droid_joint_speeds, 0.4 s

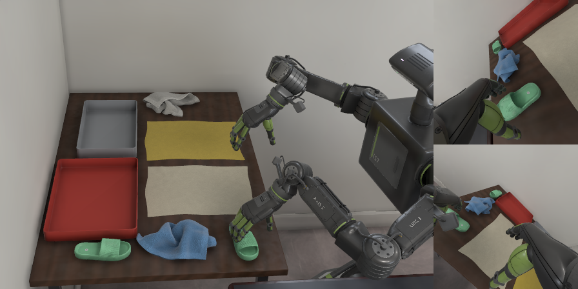R joints 101 43 -71 114 -107 98 -113, 470 -145 1004, 0 0 -100, 100 0 0, 96, tips 15 -12 123, 21 106 124, 4 106 125, -13 107 122, -28 104 102. L joints 77 27 -71 102 47 -91 66, 536 65 858, -1 0 -100, -100 3 1, 90, tips 16 5 124, 21 -100 125, 4 -101 125, -12 -100 122, -28 -99 105. Torso joints 286. Base. Camera 1019 1139 1935, -26 -79 -56, -96 28 6

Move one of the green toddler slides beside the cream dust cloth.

[0.00, 0.00, 0.00, 0.00, 0.00, 0.00, 0.00, 0.00, 0.000, 0.000, 0.000, 0.000, 0.000, 0.000, 0.000, 0.000, 0.000, 0.000, 0.000, 0.000, 0.000, 0.000, 0.000, -0.10, -0.01, -0.04, -0.15, -0.08, 0.22, -0.14, 0.11, 0.000, -0.009, 0.001, 0.000, 0.003, 0.001, 0.000, 0.005, 0.000, 0.000, 0.005, 0.000, 0.000, 0.001, 0.003, 0.000, 0.000, 0.000, 0.000]
